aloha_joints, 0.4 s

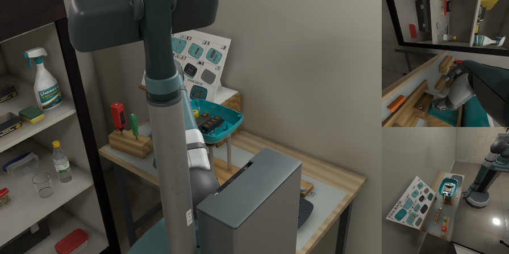R joints 36 58 117 -52 -61, 496 -350 148, 11 -74 -67, 99 14 0, 40, tips 15 9 124, 15 84 126, 7 43 74. Torso joints 716. Base. Camera -495 580 1194, 58 -61 -54, -76 -65 -7
[0.636, 1.006, 2.043, -0.915, -1.073, 0.41, 0.015, 0.009, 0.124, 0.015, 0.084, 0.126, 0.007, 0.043, 0.074, 0.716, 0.000, 0.000, 0.000]

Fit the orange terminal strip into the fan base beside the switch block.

[0.746, 1.242, 1.843, -0.948, -1.069, 0.41, 0.015, 0.009, 0.124, 0.015, 0.084, 0.126, 0.007, 0.043, 0.074, 0.716, 0.000, 0.000, 0.000]
